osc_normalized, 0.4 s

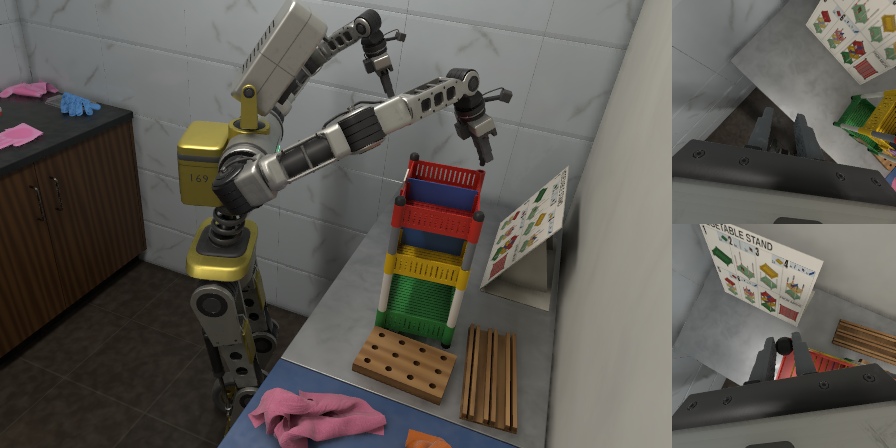R 627 -26 416, 48 14 -86, 29 -96 0, 22. L 407 331 443, 41 8 -91, 18 -98 0, 30. Base. Camera 230 -1265 936, 3 85 -52, 100 1 9

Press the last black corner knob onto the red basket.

[0.003, -0.019, -0.052, 0.006, -0.013, 0.000, 1.00, 0.000, 0.000, 0.000, 0.000, 0.000, 0.000, 0.46, 0.000, 0.000, 0.000]
